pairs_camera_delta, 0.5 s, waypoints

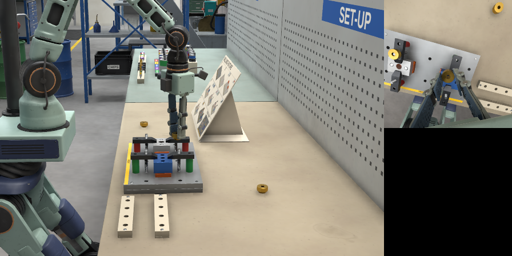R -44 7 1596, -1 95 30, 57 25 -78, 30. Base. Camera 630, 1 -96 -29

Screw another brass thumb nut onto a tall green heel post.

position x=-89 y=+16 z=-17 rotation rx=+0.0 ry=-12.9 rz=-3.8 grip=-11 | base forward=+0 left=+0 turn_left=+0.0
